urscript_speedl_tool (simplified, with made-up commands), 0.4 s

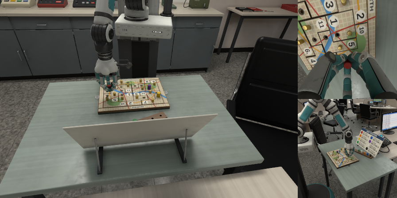R -167 483 699, 1 100 0, -82 1 -57, 12, tips 0 -14 147, 14 -4 146, 8 12 146, -8 11 147, -13 -4 146. Base. Camera 568, 2 62 79, 100 -4 0

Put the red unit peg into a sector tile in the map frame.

speedl(in_tool([-0.053, 0.014, 0.067, -0.02, 0.00, -0.02]), a=5)
rq_move(254)
set_thumb([0.000, 0.000, 0.000])
set_index([-0.001, -0.003, -0.002])
set_middle([0.000, 0.000, 0.000])
set_ring([0.000, 0.000, 0.000])
set_little([0.000, 0.003, -0.001])
set_base([0.000, 0.000, 0.000])
